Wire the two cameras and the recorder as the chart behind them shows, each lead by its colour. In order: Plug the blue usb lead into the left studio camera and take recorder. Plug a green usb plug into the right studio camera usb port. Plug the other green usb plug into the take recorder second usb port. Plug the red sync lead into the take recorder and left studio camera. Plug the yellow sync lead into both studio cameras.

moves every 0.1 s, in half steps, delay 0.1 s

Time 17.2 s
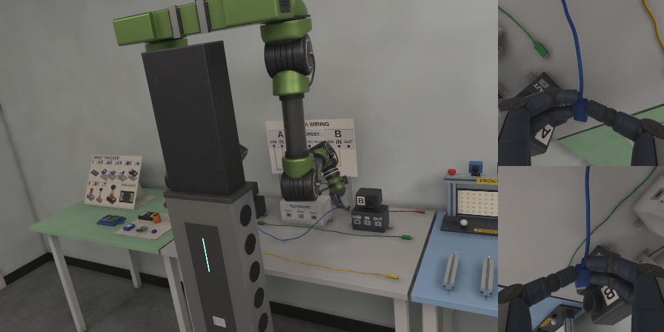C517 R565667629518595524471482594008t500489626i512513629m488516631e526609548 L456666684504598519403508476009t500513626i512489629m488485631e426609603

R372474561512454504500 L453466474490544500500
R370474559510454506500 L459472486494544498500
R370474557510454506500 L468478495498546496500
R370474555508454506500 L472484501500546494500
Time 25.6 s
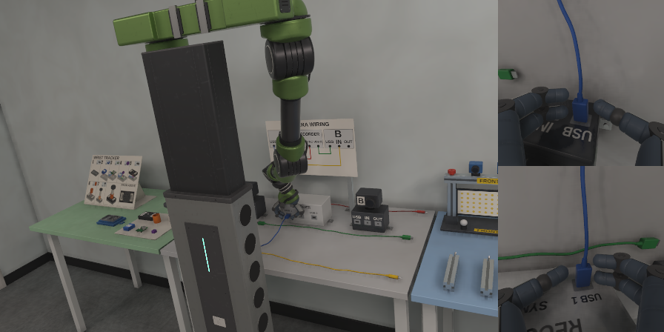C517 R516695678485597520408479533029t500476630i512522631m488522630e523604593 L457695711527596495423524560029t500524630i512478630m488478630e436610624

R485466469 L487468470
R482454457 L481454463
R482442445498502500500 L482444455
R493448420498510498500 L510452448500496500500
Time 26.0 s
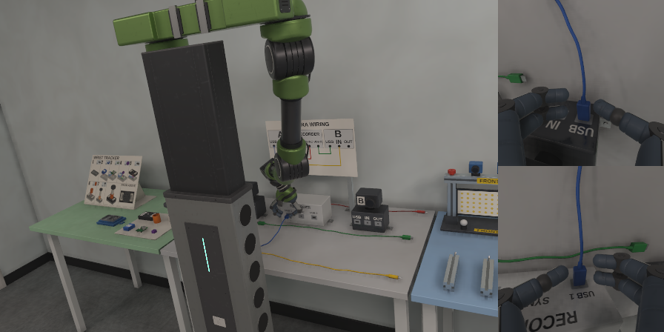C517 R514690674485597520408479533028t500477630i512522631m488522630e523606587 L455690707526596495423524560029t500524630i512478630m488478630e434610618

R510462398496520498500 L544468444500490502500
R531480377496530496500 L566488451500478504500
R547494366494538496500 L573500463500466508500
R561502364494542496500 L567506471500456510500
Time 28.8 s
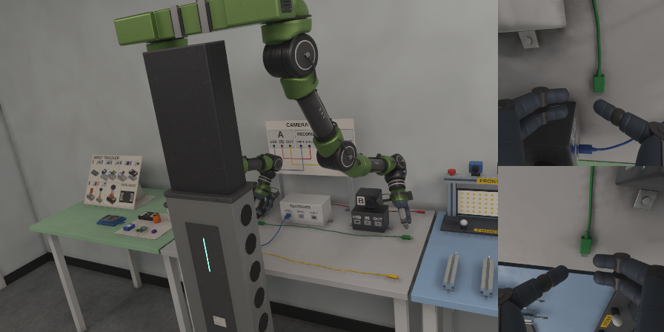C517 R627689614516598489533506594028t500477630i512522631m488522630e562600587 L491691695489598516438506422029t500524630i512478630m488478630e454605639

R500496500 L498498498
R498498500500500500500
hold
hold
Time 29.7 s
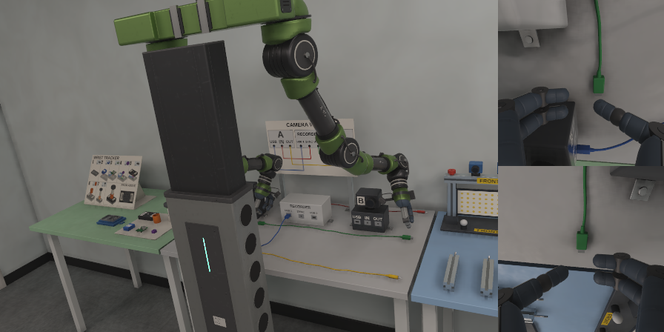C517 R627689614516598488534505594028t500477630i512522631m488522630e563599587 L491691694489598516439506421029t500524630i512478630m488478630e454605639

L498500502
hold
hold
hold
hold
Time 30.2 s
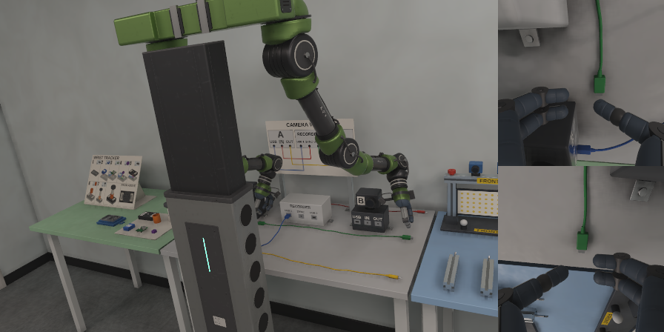C517 R627689614516598488534506594028t500477630i512522631m488522630e563600587 L491691695489598516439506421029t500524630i512478630m488478630e454605639

R498504498e502506502 L498504498e500506500
R498512498e502514502 L498512498e500514500
R498516498e502518502 L498518498e500518500
hold
R498504500
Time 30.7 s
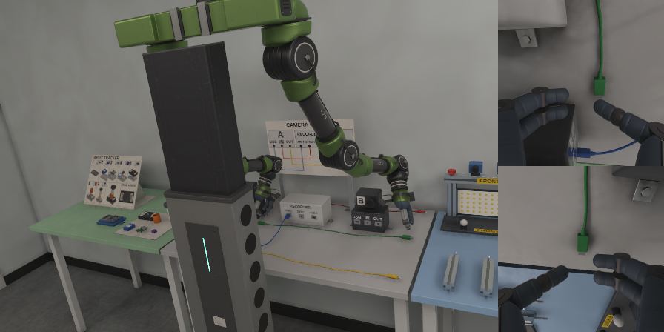C517 R627691614516598488534506594028t500477630i512522631m488522630e563602587 L491693695489598516439506421029t500524630i512478630m488478630e454607639

hold
hold
R488514502t500498500i500502500m500502500 L496510488496498502500t500502500i500498500m500499500
R480530507 L493522476492498506500
R474542511500502498500 L491530466490498510500t500501500
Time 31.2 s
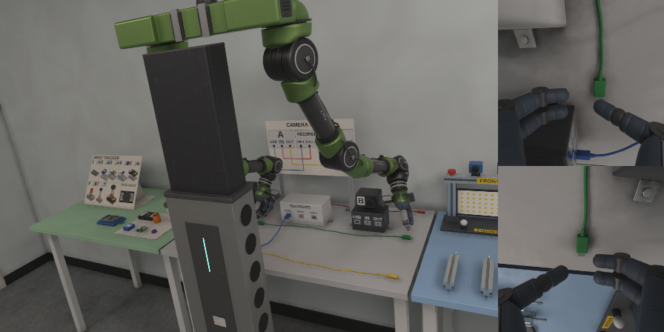C517 R627692614516598488534506594029t500476630i512523631m488522630e563602587 L491694694488598515439505421030t500524630i512477630m488477630e454608639

R476544511 L489532466488498510500
R482540509 L489530472490498508500
R488534504 L491528480492498506500
R492530502 L494526488
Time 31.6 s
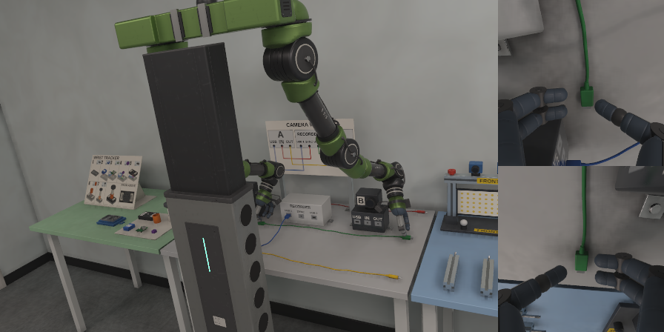C517 R624698616517598488535505594032t500475630i512524631m488524630e564601590 L489699690483598510440498420032t500525630i512476630m488477630e457607641

R496526500 L498524494
L498518498
R498508498 L498510498
hold
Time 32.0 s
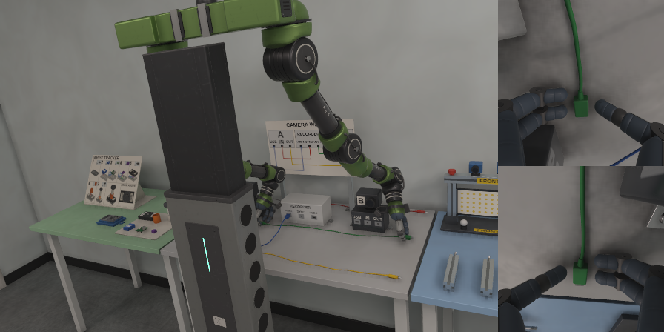C517 R623703617517598488535505594032t500475630i512523629m488524630e568597594 L489703688481598508441495420032t500525630i512476630m488477630e459605643

hold
Ri500502503 Li500499502
hold
Rt500504500i500498503m500496500 Lt500496500i500503502m500504500
Rt500505500i500497502m500495500 Lt500495500i500504502
Rt500505500i500497502m500495500 Lt500495500i500504501m500505500
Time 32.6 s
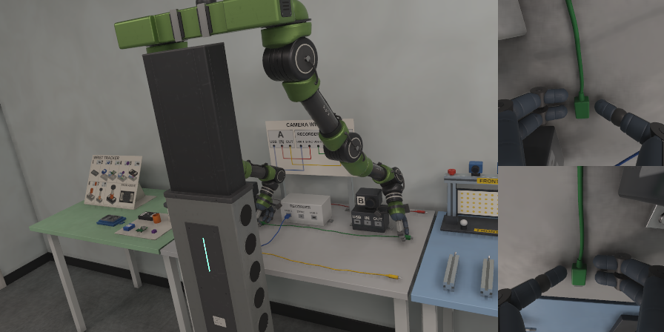C517 R623703617517598489535505594028t500477630i512522629m488522630e568597594 L489703689482598508441496420028t500523630i512478629m488478630e459605643

Rt500505500i500496502m500495500 Lt500495500i500504501m500505500
Rt500505500m500495500 Lt500495500i500504501m500505500
Rt500505500i500497502m500495500 Lt500495500i500504501m500505500
Rt500505500i500497501m500495500 Lt500495500i500504501m500505500
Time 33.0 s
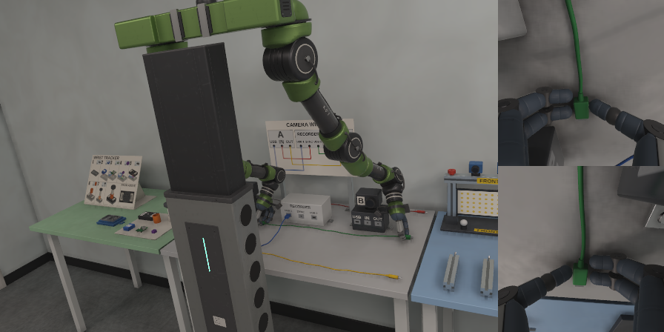C517 R623703617517598489535505594017t500483630i512517629m488516630e568597594 L489703689482598508441496420016t500517630i512483629m488484630e459605643

Rt500501500i500496501m500500501 Lt500500499i500504501m500499500
Rt500499500m500501500 Lt500501500i500504501m500499500
Ri500497502 Lt500495498i500501500m500504499
Rt500504498i500499500m500496498 Lt500485492i500507497m500511495
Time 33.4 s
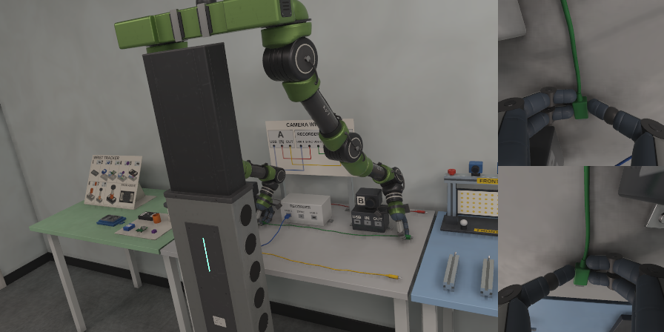C517 R623703617517598489535505594014t500484630i512514629m488516631e568597594 L489703688482598508441495420014t500516630i512487630m488484631e459605643

Rt500514491i500494497m500489494 Lt500479485i500512493m500517491
Rt500521485i500488493m500483491 Lt500478482i500515491m500519489
Rt500521483i500485492m500482489 Lt500480484
Rt500519486
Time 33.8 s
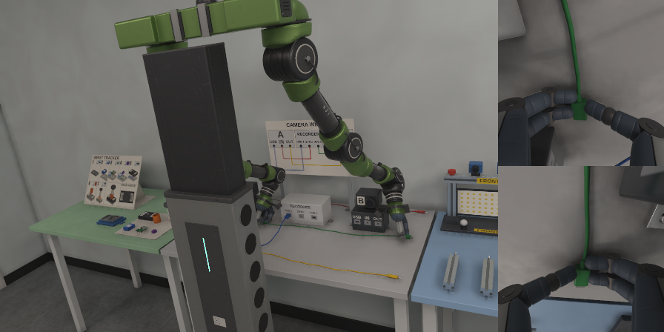C517 R623703617517598489535505594009t500488627i512513628m488515630e568597594 L489703688482598508441495420008t500511627i512487629m488485631e459605643

Lt500481486
Ri500486493
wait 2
R496492496 L498490498
R496482496500500500500 L498480498502500498500
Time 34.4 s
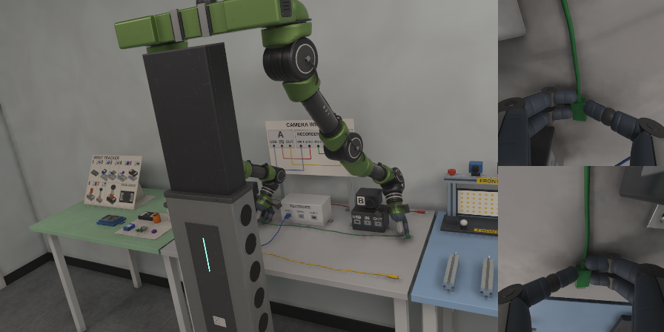C517 R623703617517598488535505594008t500489626i512513628m488515630e568598594 L489703688482598508441495420008t500511626i512487629m488485631e459605643

R490470490 L502470492506500494500
R481460483t500515490i500488494m500483491 L507464486510500490500
R467452469t500512493i500491496m500486493 L519454473517500481500
R454444460500498500500 L531440467525500475500
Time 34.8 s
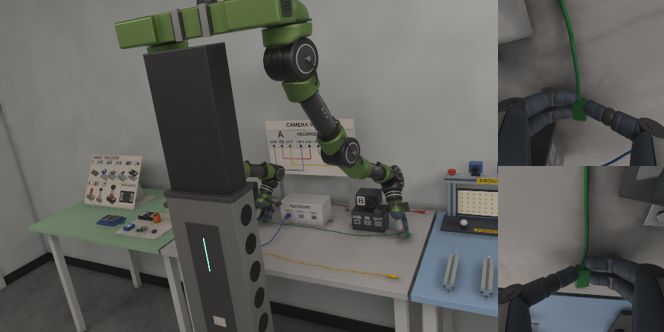C517 R622699615517598488535505594008t500489626i512513629m488516631e560603587 L490699687485598511441500420008t500511626i512487629m488484631e454608637

R446434452502492500500t500513492i500490495m500485492 L549420462529500467500
R444426448502484500500t500515490i500488494m500483491 L564404460531500463500
R440418446504472502500t500517488i500486492m500481489 L578394459527506463500
R440414446504464504500t500518487i500485492 L588396455523512465500
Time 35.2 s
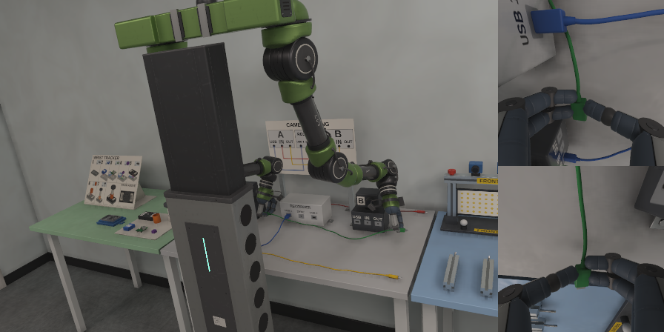C517 R614689608518598490530504595008t500489626i512513629m488516631e546610574 L498687682501597526442522421008t500511626i512487629m488484631e443612624

R440414450504458504500 L594406452519524471500
R440418456504454504500 L598418448515534475500
R441426464504452504500 L594434448513544483500
R441434472504452504500 L590446451512548488500
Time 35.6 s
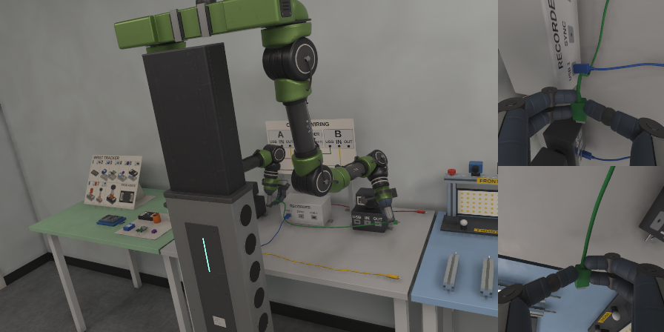C517 R605676601517598497509502600008t500489626i512512629m488516631e531613562 L513673675520592534438538432008t500511626i512488629m488484631e441612621

R441442482506452504500 L584456453512550492500
R442450490506452504500 L578462453510552494500t500487491i500503500m500521488
R440458498506452504500t500515490i500488494m500483491 L572466455510552496500t500490494i500499502m500519490
R440462502506452504500t500512492i500490495m500485492 L568468455510552500500t500495500i500500503m500508497
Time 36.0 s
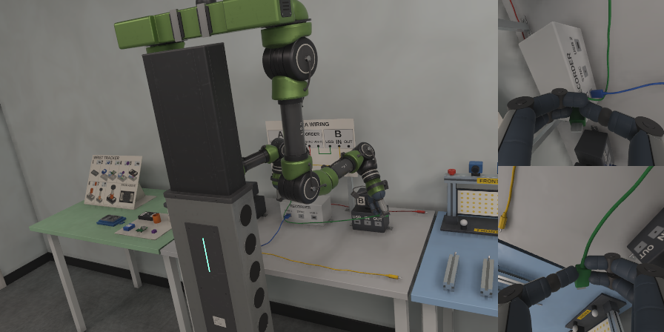C517 R596667599515599504483498598008t500489626i512512629m488516631e522612552 L527666668533589532424545453000t500501621i512497624m488496626e444612621

R440466508506452504500t500513493 L560472458512552502500t500494499i500504501m500506499
R448474508504460504500 L547480464510544504500t500503507i500499506m500500504
R466484505502474502500 L529488475t500505505i500496504m500498502
R482492503 Lt500495497i500504499m500506497
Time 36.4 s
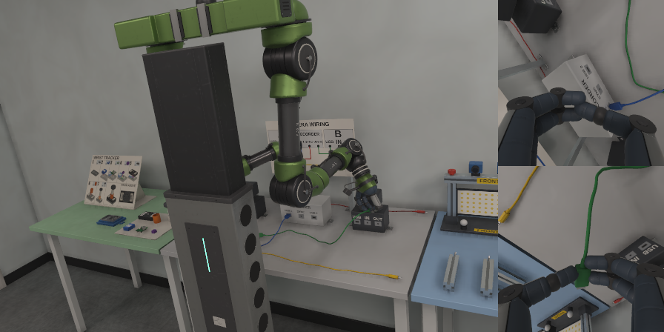C517 R587663600511599510460495591008t500488627i512512629m488516631e517611545 L536662661540587528414546477000t500503627i512496628m488495630e448612621

Lt500485488i500511493m500513491
L500498498500502500500t500485488i500512493m500514491
Lt500491494i500508496m500509495
Lt500498500i500502500m500503499
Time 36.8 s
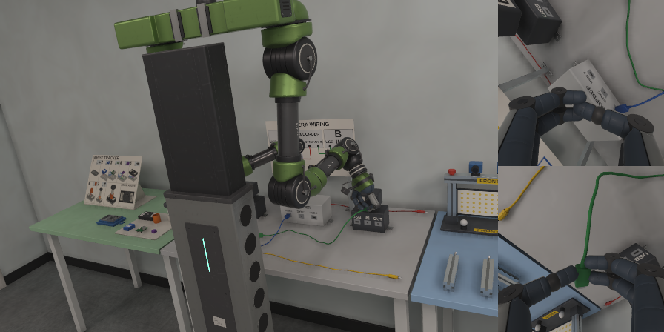C517 R586662601511599510456495590008t500488627i512513629m488516631e516611545 L537661660540587527413546481000t500500625i512498627m488498628e449611621

Lt500502501i500500501m500500501
Lt500504502i500498502m500498501
Lt500504502i500497502m500498501
Li500498501m500499500
hold
R498500502500498500500 L496500500500498500500
R494508508502492500500 L488508500498490500500t500507502i500494501m500494501
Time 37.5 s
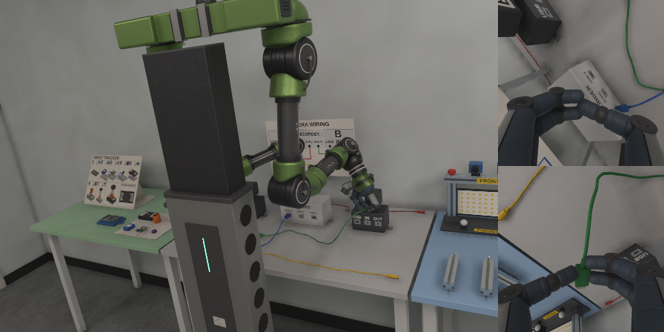C517 R586662601511599510456495590008t500488627i512513629m488516631e516611545 L537661660540587527413546481000t500504628i512495630m488496630e449611621

R491518518504484502500 L476518503496482502500t500516502i500486501m500485501
R485530531504474504500 L462530503492470502500t500520501i500482500m500481500
R482540541506464504500 L450540506490462504500m500485500
R480548549508458506500 L440546508486456505500
